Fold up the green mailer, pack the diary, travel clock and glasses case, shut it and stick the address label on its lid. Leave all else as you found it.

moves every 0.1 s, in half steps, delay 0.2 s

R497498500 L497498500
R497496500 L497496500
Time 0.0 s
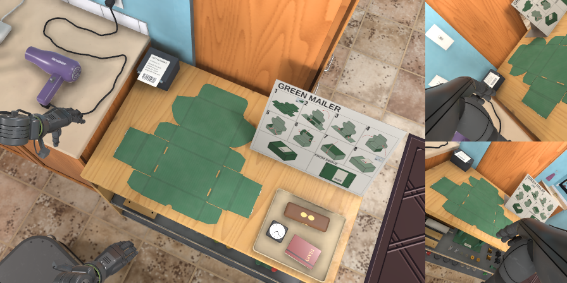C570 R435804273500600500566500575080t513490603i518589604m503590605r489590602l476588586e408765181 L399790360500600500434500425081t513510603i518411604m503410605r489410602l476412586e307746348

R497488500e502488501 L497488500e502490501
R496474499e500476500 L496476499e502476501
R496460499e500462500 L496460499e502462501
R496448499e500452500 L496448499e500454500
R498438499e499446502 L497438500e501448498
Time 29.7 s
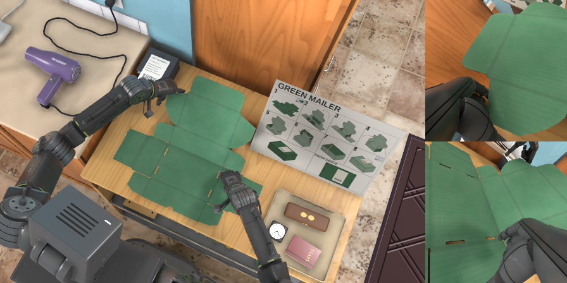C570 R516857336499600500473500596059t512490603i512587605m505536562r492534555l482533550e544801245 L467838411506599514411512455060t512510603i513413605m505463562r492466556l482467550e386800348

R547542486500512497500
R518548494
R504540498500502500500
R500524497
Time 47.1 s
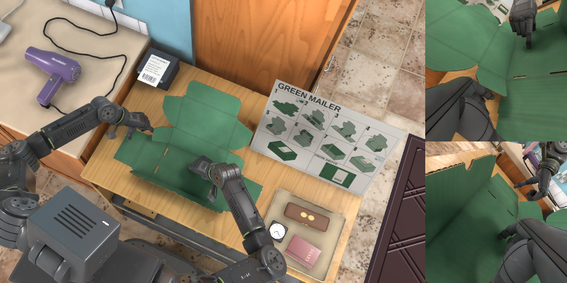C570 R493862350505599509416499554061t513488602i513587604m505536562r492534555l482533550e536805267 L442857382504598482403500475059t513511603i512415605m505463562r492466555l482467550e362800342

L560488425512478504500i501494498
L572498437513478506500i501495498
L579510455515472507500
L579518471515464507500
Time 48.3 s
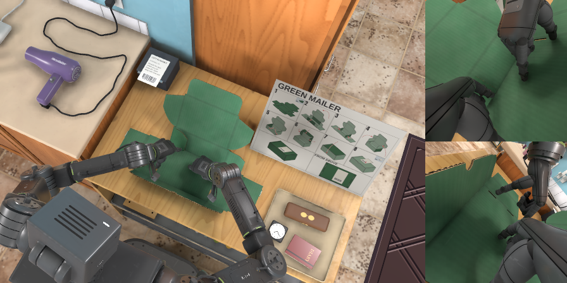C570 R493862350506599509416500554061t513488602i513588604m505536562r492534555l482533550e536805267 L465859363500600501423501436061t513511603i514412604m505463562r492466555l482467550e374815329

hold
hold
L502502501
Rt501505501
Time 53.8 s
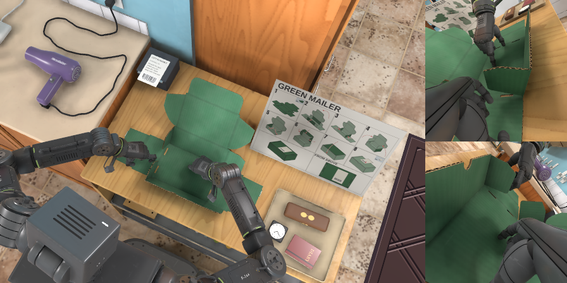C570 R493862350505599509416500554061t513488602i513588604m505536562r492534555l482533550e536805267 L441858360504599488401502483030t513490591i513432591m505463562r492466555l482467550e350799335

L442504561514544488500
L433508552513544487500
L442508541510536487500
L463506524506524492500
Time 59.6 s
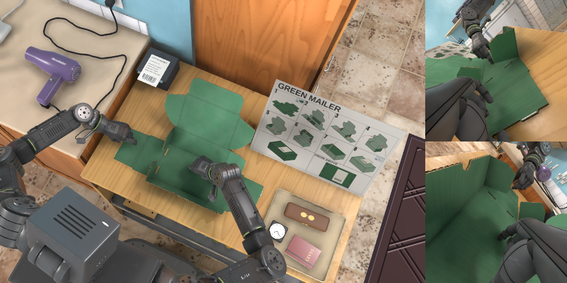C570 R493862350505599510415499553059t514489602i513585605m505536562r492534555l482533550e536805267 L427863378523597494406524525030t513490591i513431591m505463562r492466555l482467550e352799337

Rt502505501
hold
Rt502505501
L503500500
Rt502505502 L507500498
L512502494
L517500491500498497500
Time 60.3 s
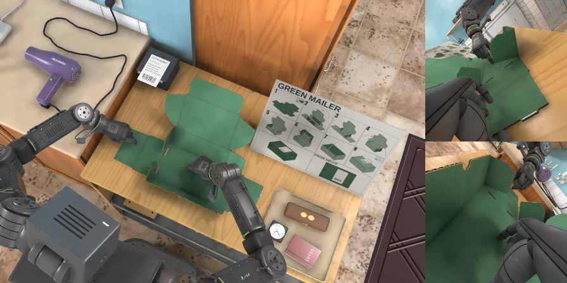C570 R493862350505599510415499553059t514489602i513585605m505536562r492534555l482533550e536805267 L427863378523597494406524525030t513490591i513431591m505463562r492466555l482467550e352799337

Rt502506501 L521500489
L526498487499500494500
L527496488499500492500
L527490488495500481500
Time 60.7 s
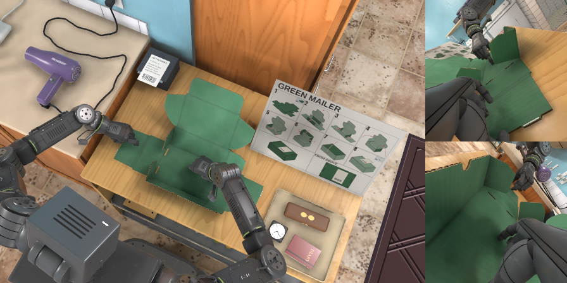C570 R493862350505599510415499553059t514489602i513585605m505536562r492534555l482533550e536805267 L429863377524597494406525524030t513490591i513431591m505463562r492466555l482467550e353800336

L524480489492500468500
Rt502504501i503490503 L521464489492500465500
L521446489492500471500
L528428487
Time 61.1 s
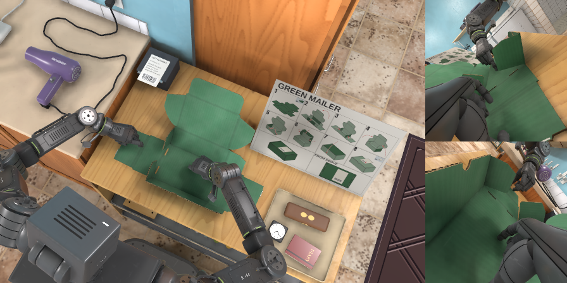C570 R493862350505599509415499553059t514489602i513586604m505536562r492534555l482533550e536805267 L434861375533594492409534524030t513490591i513431591m505463562r492466555l482467550e354802335

L535420484497500490500
L546418480e486476514
L555424475
Ri504491502 L565432470
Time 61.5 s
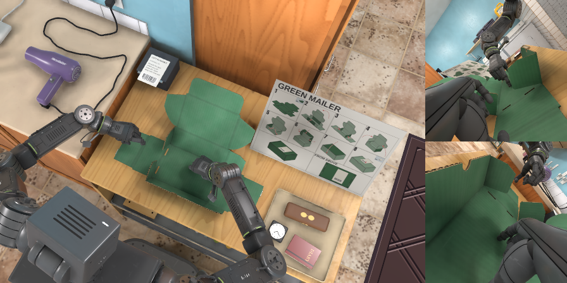C570 R493862350505599510415499553059t514489602i513585605m505536562r492534555l482533550e536805267 L438850373545589489414546522030t513490591i513431591m505463562r492466555l482467550e352802334

Ri504492502 L572440467
Rt502504500 L576448466
Ri503492502 L576458466500500500500
Rt502504501 L555472475
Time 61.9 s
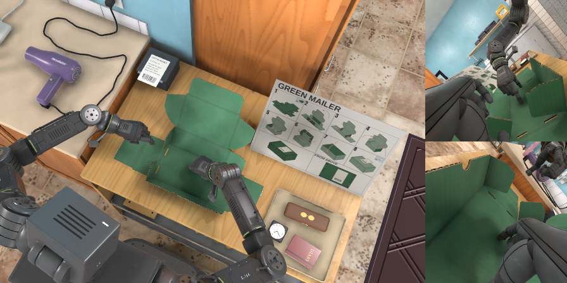C570 R493862350505599510416499553059t514489602i513585605m505536562r492534555l482533550e536805267 L448838368546588489415547522030t513490591i513431591m505463562r492466555l482467550e352799337

L531486484
Rt502505501
L497502500
L469514514500500503500
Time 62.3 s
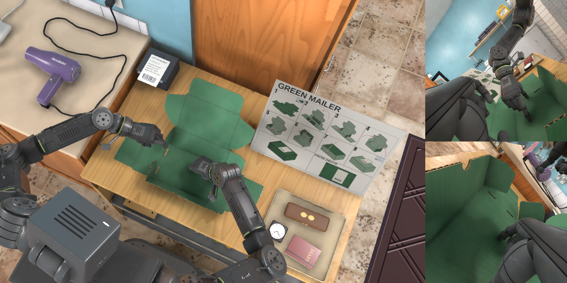C570 R493862350505599510416499554059t514489602i513585605m505536562r492534555l482533550e536805267 L458833364545588489414547522030t513490591i513431591m505463562r492466555l482467550e356799339

L439530528501500508500
R499520494i503491502 L419548538503500512500
L415558540503500512500
L417564537503500512500e478492493
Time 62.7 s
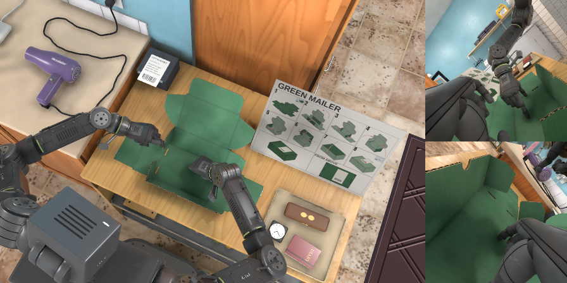C570 R493862350505599509416499554059t514490602i513586605m505536562r492534555l482533550e536805267 L454835365544589489414546522030t513490591i513431591m505463562r492466555l482467550e354799338

L419556535504500511500e479488494
Ri503490502 L411516532503500512500
L404466528504500511500
L417426511513496513500
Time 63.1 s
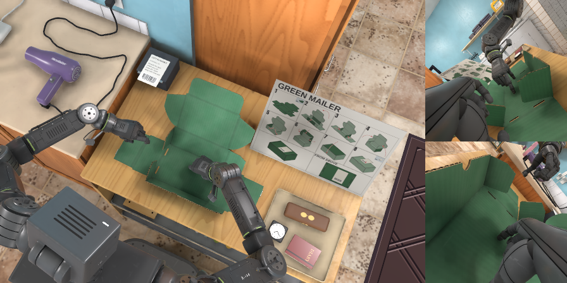C570 R493862350505599510416499554059t514489602i513586605m505536562r492534555l482533550e536805267 L440845372538592490411539523030t513490591i513431591m505463562r492466555l482467550e350797337

L442412490520492513500
L471434482518494512500
L488464486
hold
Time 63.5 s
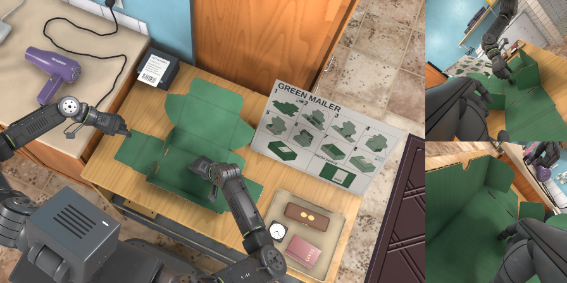C570 R493862350505599510416499553059t514489602i513585605m505536562r492534555l482533550e536805267 L426837375532595497408531523030t513490591i513431591m505463562r492466555l482467550e339787335

hold
hold
hold
hold
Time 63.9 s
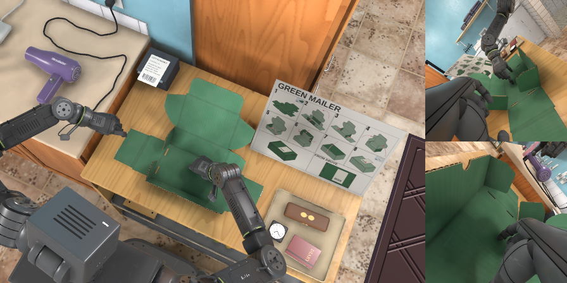C570 R493862350505599510416499553059t514489602i513585605m505536562r492534555l482533550e536805267 L424832374529596502407528524030t513490591i513431591m505463562r492466555l482467550e335783334

Ri502490502
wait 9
Ri503490502
hold
Ri503490503
hold
hold
Ri503490502
hold
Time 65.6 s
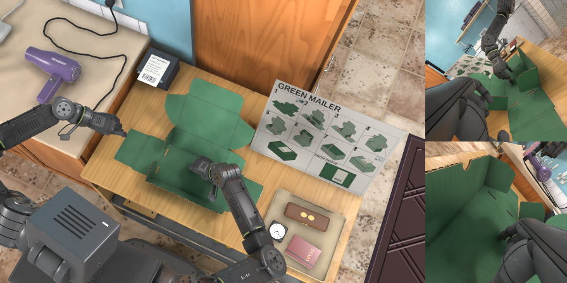C570 R493862350505599510415499553059t514489602i513585605m505536562r492534555l482533550e536805267 L424832374529596502407528524030t513490591i513431591m505463562r492466555l482467550e336783334

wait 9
L505544509498500509500
L512586517496502518500
L519620525494504523500
L520628523493504525500
L516620518495504522500e568550521
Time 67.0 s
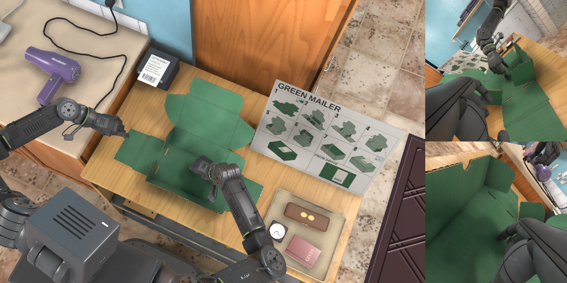C570 R493862350505599510415499553059t514489602i513585605m505536562r492534555l482533550e536805267 L425841375524597500406523524030t513490591i513431591m505463562r492466555l482467550e338786335

L511604509e556540513
Ri503490502 L508578503501502508500
L504552501
L503528500
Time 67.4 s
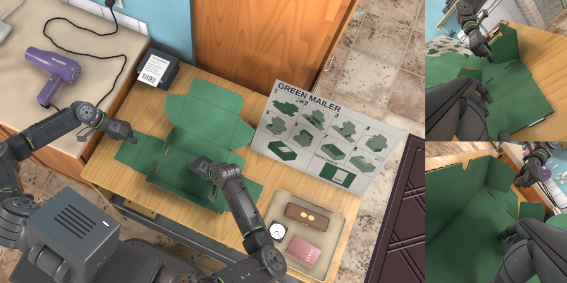C570 R493862350505599510415499553059t514489602i513585605m505536562r492534555l482533550e536805267 L427860378513599497404514525030t513490591i513431591m505463562r492466555l482467550e350796338

Rt502505501
hold
L501504498
hold
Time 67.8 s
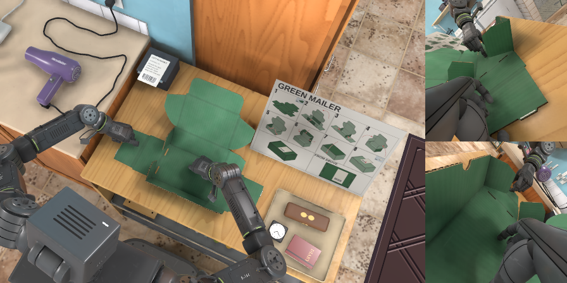C570 R493862350505599510416499553059t514489602i513585605m505536562r492534555l482533550e536805267 L427865378512599498404512526030t513489590i513431591m505463562r492466555l482467550e353798338

Lt500501500
hold
L505504497
L511504493
L515504491
L517504491
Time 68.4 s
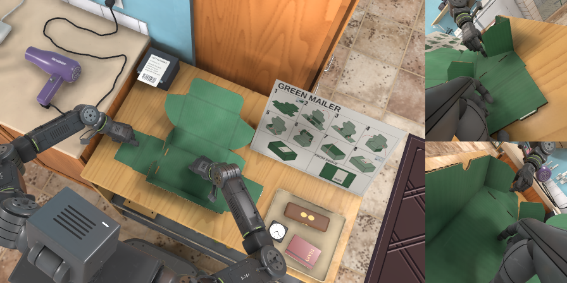C570 R493862350505599510416499553059t514489602i513585605m505536562r492534555l482533550e536805267 L427865378512599498404512526030t512490591i513431591m505463562r492466555l482467550e353798338

L517504491
L517504488
L516504490t501500500
Lt502499500
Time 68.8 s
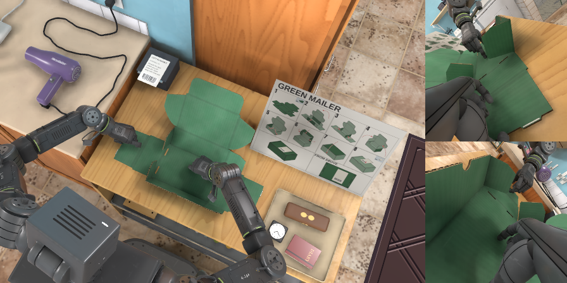C570 R493862350505599510415499553059t514489602i513585605m505536562r492534555l482533550e536805267 L429865377511599498404511526032t512491591i513431591m505463562r492466555l482467550e354798338

L511500493t503497500
L509492495
Ri504490502 L511480493497500495500t503495499
L511468493496498492500t504494499
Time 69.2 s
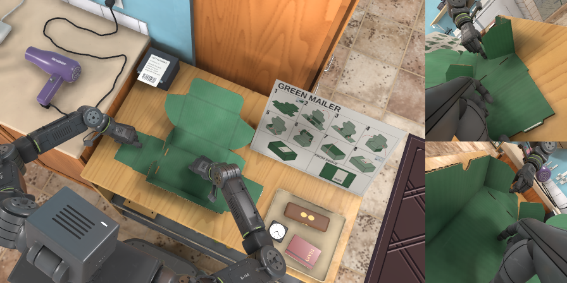C570 R493862350505599510415499553059t514489602i513585605m505536562r492534555l482533550e536805267 L430864377511599498404511526034t511494591i513431591m505463562r492466555l482467550e354798339

L511468493497498490500t503493498
Lt503492497
Lt503492497
L511498493498500499500t503492496
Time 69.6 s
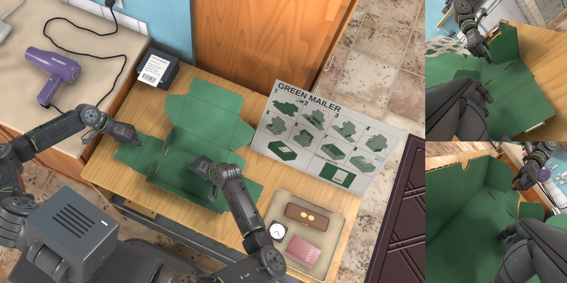C570 R493862350505599510415499553059t514489602i513585605m505536562r492534555l482533550e536805267 L430860376515599497404515525034t512494592i513431591m505463562r492466555l482467550e352797338

Lt502492496
Ri503492502 Lt502492496
Lt501493496
Rt501504501
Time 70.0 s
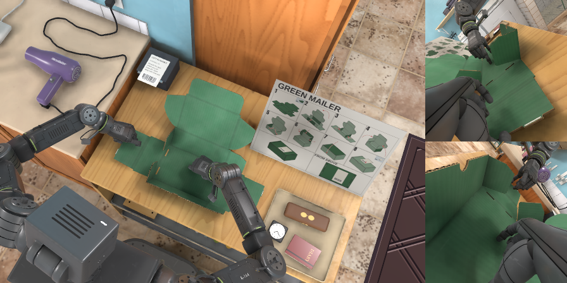C570 R493862350504599510415498553057t514490602i514582605m505536562r492534555l482533550e536805267 L430859376515599497405515526031t514490591i513431591m505463562r492466555l482467550e352797338

Lt500494496
Ri502494502
hold
Lt499495497
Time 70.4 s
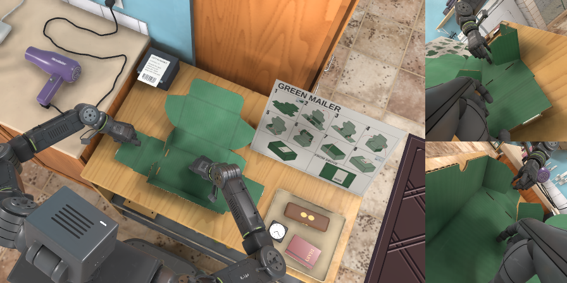C570 R493862350504599510415498553057t514490602i513581606m505536562r492534555l482533550e536805267 L430859376515599497405515526029t514489591i513431591m505463562r492466555l482467550e352797338

L515500494t499496497
Ri503495500 L517488491498498496500
Rt502504500i503496500 L524472486498498493500
Rt503503500i503497500 L532460482497498490500t499497498
Ri503497501 L540458478
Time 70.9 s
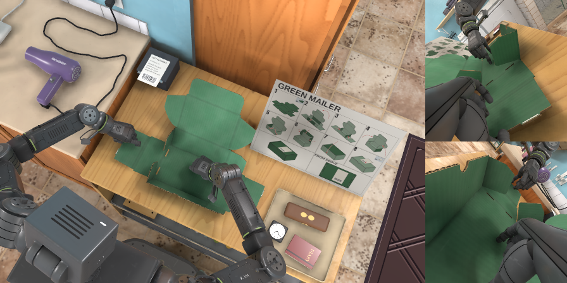C570 R493862350504599510415498553056t513490603i513581606m505536562r492534555l482533550e536805267 L430859376515599496405515525029t514489590i513431591m505463562r492466555l482467550e352797338

L547464476498498493500
Ri503496502 L553472475
Ri503495502 L545486479t501498498
L531498486
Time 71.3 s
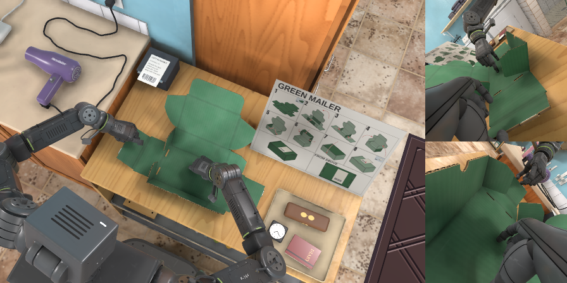C570 R493862350504599510415498553056t513490602i513582605m505536562r492534555l482533550e536805267 L434851374519598496405519524029t512488590i513431591m505463562r492466555l482467550e350795339

Ri503495501 Lt501502500
Ri503496501 L507510498t501504500
L491518505497502500500t501505500
Ri503497501 L473528512498502503500t501505500
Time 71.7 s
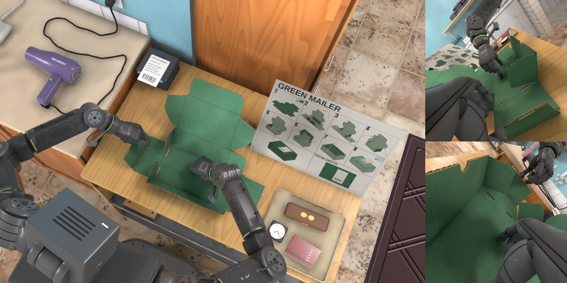C570 R493862349504599510415498553056t513491602i513582606m505536562r492534555l482533550e536805267 L439848371519598496405520524025t512484589i513431591m505463562r492466555l482467550e351795339

L458538518499500502500t501505500
L453542521500500497500t501505500
Ri504498500 L454544520498500493500t502503500
Ri503499500 L454544520498500493500
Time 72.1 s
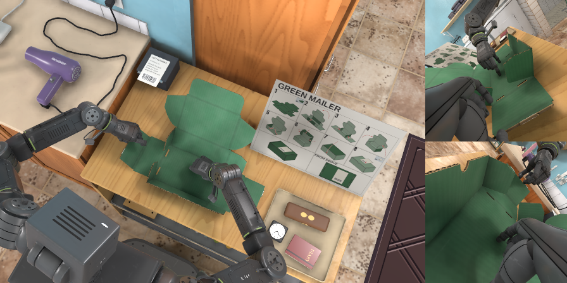C570 R493862349504599510415498553056t513490602i513582606m505536562r492534555l482533550e536805267 L435850373518598496405518525029t512489590i513431591m505463562r492466555l482467550e351795339

L466548514498500493500t500500499
L483550509498500493500t499499500e512518494
L495538503
Ri502497501
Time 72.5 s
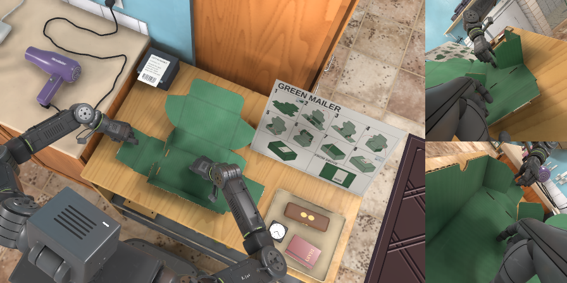C570 R493862350505599510415498553056t514491602i513582605m505536562r492534555l482533550e536805267 L428858377521598495406522524031t514491591i513431591m505463562r492466555l482467550e350797336

L502506501
hold
Ri502496501
hold
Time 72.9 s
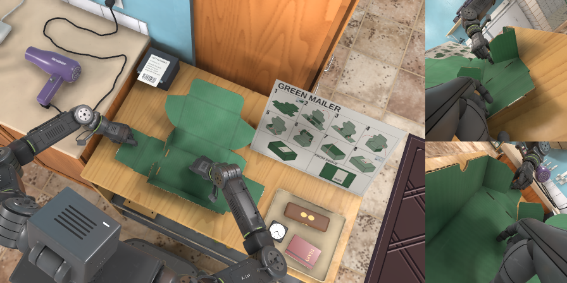C570 R493862350504599510415498553056t514491602i513582605m505536562r492534555l482533550e536805267 L427863377524597494406524524031t513490591i513431591m505463562r492466555l482467550e351799336

hold
hold
Ri502495501
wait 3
Ri502494502
hold
L503502500
L507502498
L515502494500498497500
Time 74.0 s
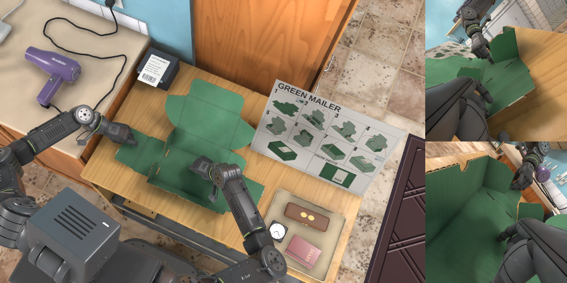C570 R493862350504599510415498553056t514490602i513582606m505536562r492534555l482533550e536805267 L427863377523597494406524524031t513490591i513431591m505463562r492466555l482467550e352799336

Ri502496501 L522500492
L524500489499500494500
Ri502497500 L526498490499500494500
Ri502498500 L526492490497500485500
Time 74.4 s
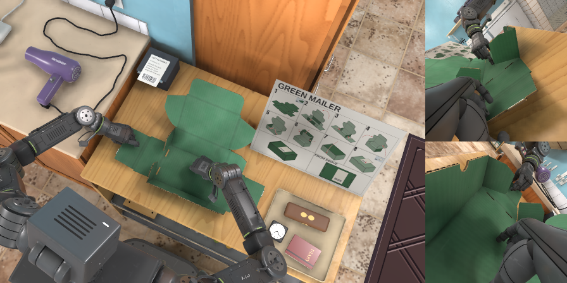C570 R493862350504599510415498553056t514490602i513582606m505536562r492534555l482533550e536805267 L429863376524597494406525523031t513490591i513431591m505463562r492466555l482467550e352800336

L526484490492500471500
Ri502498501 L523468490492500465500
L521452489492500468500
L526434487495500478500
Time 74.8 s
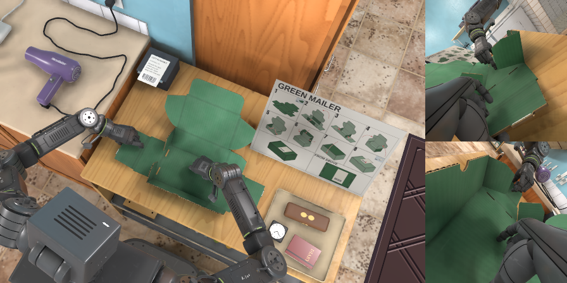C570 R493862350504599510415498553056t514491602i513582605m505536562r492534555l482533550e536805267 L434862374532594492408533523031t513490591i513431591m505463562r492466555l482467550e354802335

L532422485
L542418482e484476513
L551422477
L561430474
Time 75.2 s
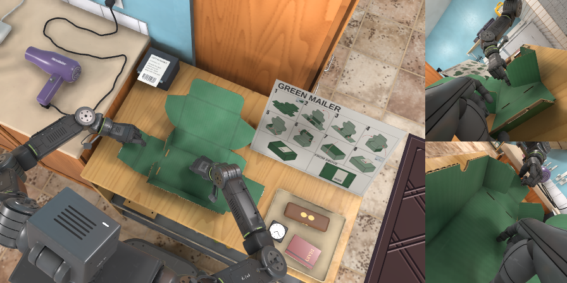C570 R493862350504599510415498553056t514491602i513582606m505536562r492534555l482533550e536805267 L439852372545588489414547522031t513490591i513431591m505463562r492466555l482467550e352803333

Ri502499500 L568438469t501499499
L576446468
L581454465
L565468472
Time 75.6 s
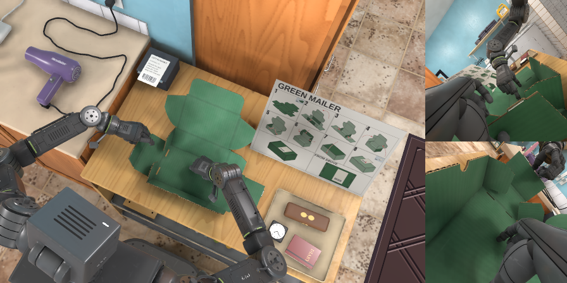C570 R493862350504599510415498553056t514491602i513582606m505536562r492534555l482533550e536805267 L448839368546588489414547521031t513490591i513431591m505463562r492466555l482467550e352799336

hold
Ri502498501 L513494493t499500500
Ri502497501 L501500498
L477512510500500503500
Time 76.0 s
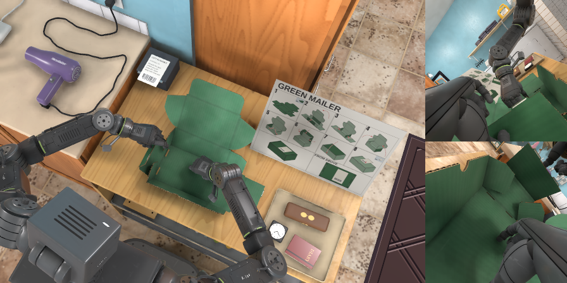C570 R493862350505599510415499553056t514491602i513583605m505536562r492534555l482533550e536805267 L459833363546588489414547522030t513490591i513431591m505463562r492466555l482467550e356800339

L447526525502500507500
L421544535501500511500
Ri502496501 L413556539503500512500e467486490
L415564537503500512500e475488490
